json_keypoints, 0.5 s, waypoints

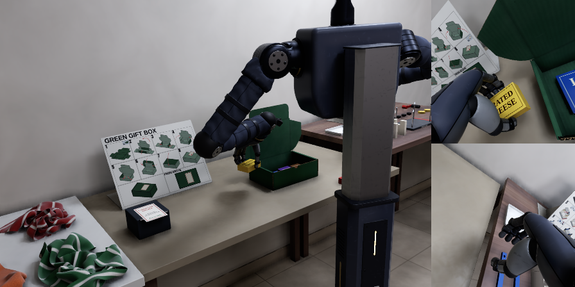R 548 -362 183, 0 0 -100, 98 20 0, 40, tips 15 19 124, 21 74 125, 4 74 125, -12 75 121, -27 77 110. L 343 234 118, 0 1 -100, -84 -55 0, 49, tips 15 -13 124, 21 -77 125, 4 -77 125, -13 -77 122, -27 -74 109. Base. Camera -1103 656 658, 94 -19 -28, -21 -97 -7
{"right": {"points": [547.8, -361.8, 303.3, 518.7, -368.5, 183.2, 577.9, -356.2, 183.4], "thumb": [15.3, 18.8, 124.0], "index": [21.3, 74.1, 125.3], "middle": [3.8, 74.4, 125.1], "ring": [-12.5, 74.8, 121.5], "little": [-27.4, 77.2, 109.5]}, "left": {"points": [343.3, 233.0, 237.8, 314.3, 215.0, 117.6, 372.2, 253.0, 118.0], "thumb": [15.5, -13.0, 124.5], "index": [21.2, -77.3, 125.3], "middle": [3.6, -77.1, 125.5], "ring": [-12.7, -77.0, 121.8], "little": [-27.2, -74.1, 108.8]}, "base": [0.0, 0.0, 0.000]}

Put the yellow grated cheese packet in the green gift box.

{"right": {"points": [547.9, -362.1, 303.1, 518.9, -368.7, 183.0, 577.9, -356.4, 183.2], "thumb": [15.4, 18.9, 124.0], "middle": [3.8, 74.1, 125.1], "ring": [-12.4, 74.4, 121.4], "little": [-27.4, 76.8, 109.5]}, "left": {"points": [398.0, 122.6, 243.4, 372.4, 113.6, 123.4, 423.4, 132.6, 123.4], "thumb": [14.5, -34.9, 120.5], "index": [21.0, -67.2, 124.4], "middle": [4.1, -69.9, 124.5], "ring": [-12.2, -74.6, 121.6], "little": [-27.7, -73.6, 108.8]}, "base": [0.0, 0.1, 0.000]}
